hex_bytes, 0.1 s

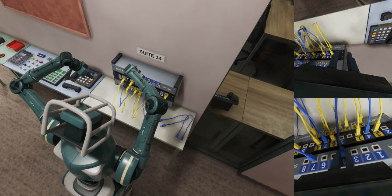R -20 871 783, 23 86 46, -90 0 44, 14. L -335 817 760, 34 90 28, -64 0 76, 26. Base. Camera 1929, 3 81 59, 100 -4 0

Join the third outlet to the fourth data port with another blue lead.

82180B7BF800800800FFF800800800800800800C43800800800
